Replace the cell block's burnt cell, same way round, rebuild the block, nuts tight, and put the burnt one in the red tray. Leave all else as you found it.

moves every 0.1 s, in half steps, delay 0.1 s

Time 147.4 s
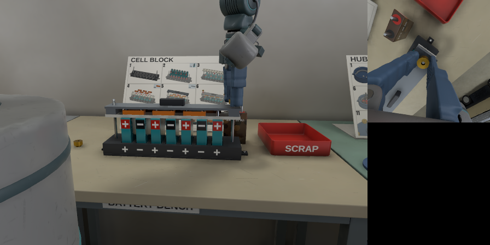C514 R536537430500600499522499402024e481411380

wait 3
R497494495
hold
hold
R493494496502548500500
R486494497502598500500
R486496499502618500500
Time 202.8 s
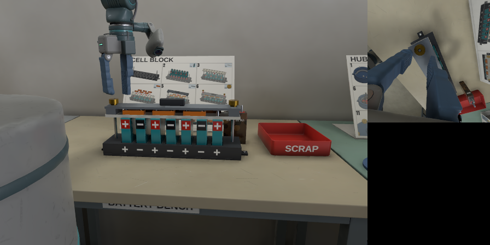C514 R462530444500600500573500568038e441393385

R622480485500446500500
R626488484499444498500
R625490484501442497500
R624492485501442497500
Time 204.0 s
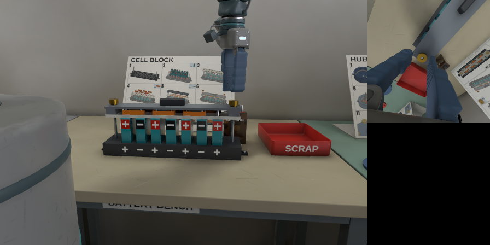C514 R533529436499600500472500596038e477408381

hold
R499496498501500498500
R498496499
R498502499
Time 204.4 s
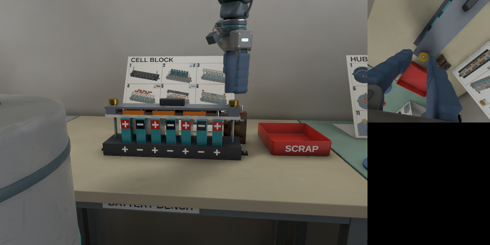C514 R534529436500600500471500596038e478409381

R498512499
R498522499
R499530498
R499530496
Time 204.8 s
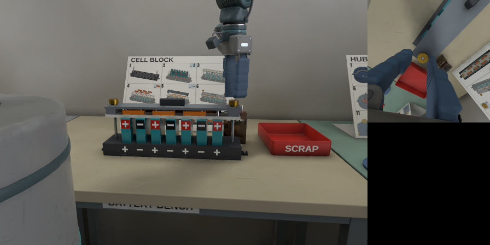C514 R534533436500600500471500596038e479410382

R500520494
R500510494
hold
hold
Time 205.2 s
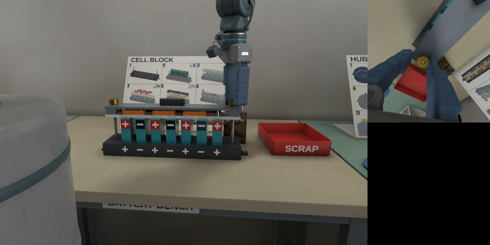C514 R534537436500600500471500596038e480413383

R497496497500500500463
hold
hold
hold
hold
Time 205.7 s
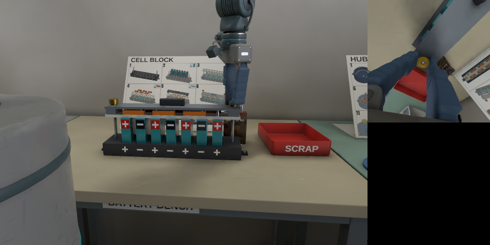C514 R534537436500600500471500596025e480413383

R498498499
hold
hold
R502498499500536500500
R506498500500574500500
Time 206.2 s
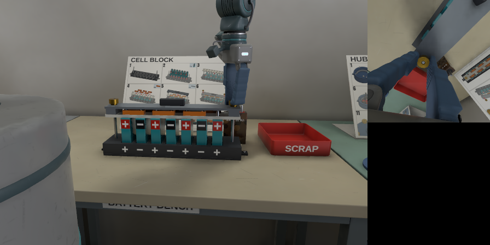C514 R534537436500600500474500597024e480413383

R508498500498590500500
R508498498498588498500
R508498497500576498500
R505498495500560500500
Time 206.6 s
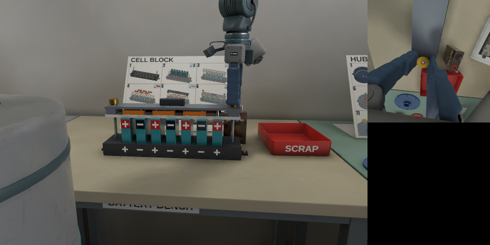C514 R536537436500600500534500594026e481414383

R500498496500534500500
hold
hold
R497498499500502500511
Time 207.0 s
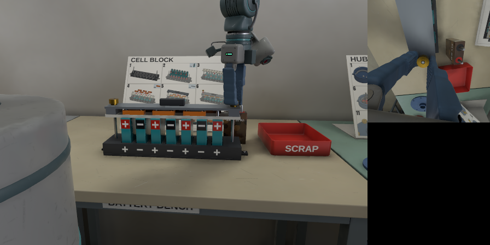C514 R537537435500600500552500586026e482414383

hold
hold
hold
R500494496
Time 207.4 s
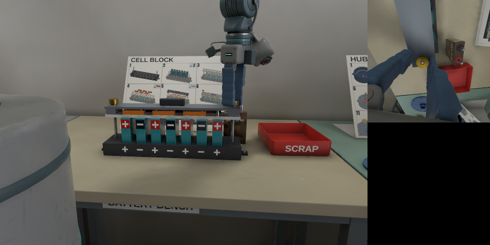C514 R537538436500600500552500585037e482414383

R501480497
R502468503500506500500
R510466517500526500500
R520476532500552500540
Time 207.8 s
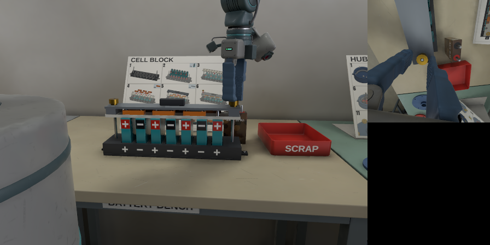C514 R537533436500600500556500583037e481413382

R531492549498580501540
R540502561500600500540
R542514563500606500532
R537520559501600498500
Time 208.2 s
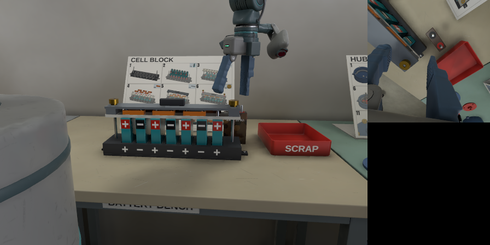C514 R545533448499600500594501535077e484421387

R526526541501574498500
R514526523500544498500
R506516508500518500500
hold
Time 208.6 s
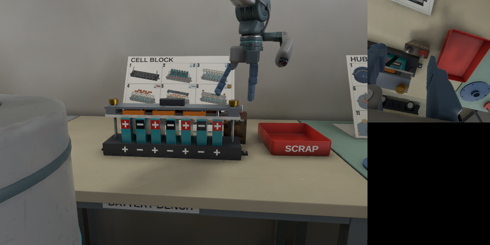C514 R550539456500600499599500488083e488435393

R498496498502500498500
hold
R498496498
hold
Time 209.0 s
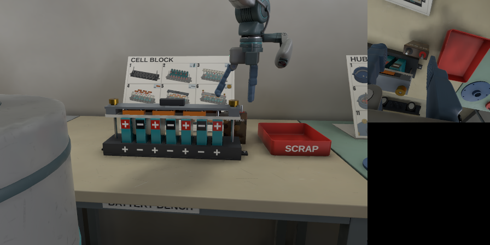C514 R550539456500600500599500487083e488436394

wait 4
R498496496
hold
hold
R498496496
hold
hold
R500508496
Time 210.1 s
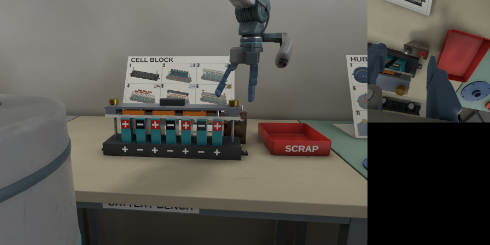C514 R550539456500600500599500487083e488436393

R502522496
R500542496
R498554498
R498552498
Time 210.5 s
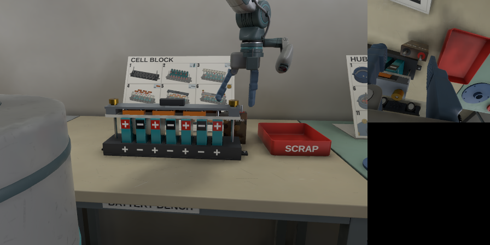C514 R551544456500600500599500487083e489439394

R496540498
R494524499
R492512497
hold
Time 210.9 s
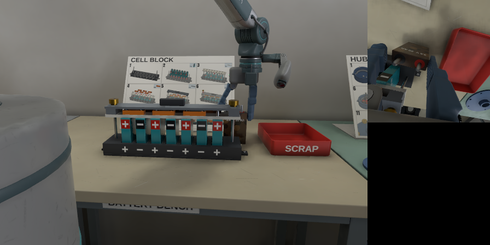C514 R550554456500600500599500487083e490444396

hold
R498496498
R498498498500500500460
R498498498500500500460
R498496498500500500460
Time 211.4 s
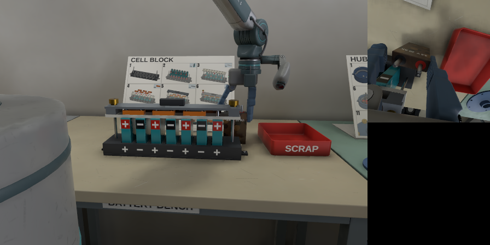C514 R550554456500600500599500487083e490444396

hold
R500496498500500500490
R498496498500500500490
R498496496500500500490
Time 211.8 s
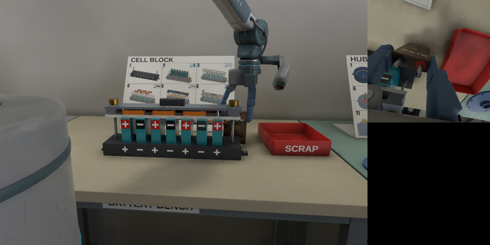C514 R550554456500600500599500487073e490444396

hold
hold
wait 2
R500480498
R500460498500498500500
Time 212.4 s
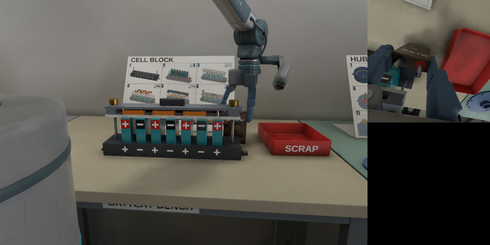C514 R550554456500600500599500487073e490444396

R504428496502486500500
R507404493502470502500
R519402491500444502500
R530422488500420500500
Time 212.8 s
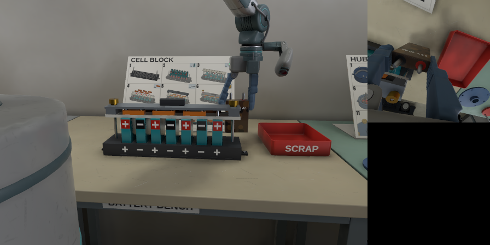C514 R551542456500600500600500499073e489437393

R538452487500404500500
R539472487502398501500
R539490486502396501500
R540496486502396501500
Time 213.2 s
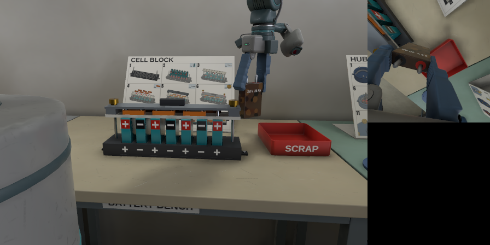C514 R559531453500600499579500561073e492438391

R538502486502396499500
R538508486502398499500
R535512484500402500500
R530516486500412502500
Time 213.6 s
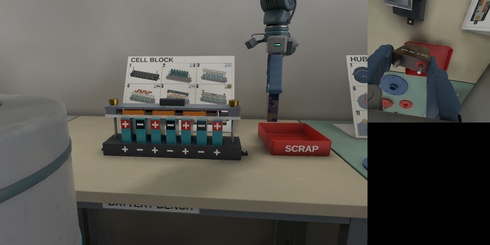C514 R568532451500600500513500599073e496446390

R521516491500436500500
R510516492500462500500
R501508492500482500500
R497500492
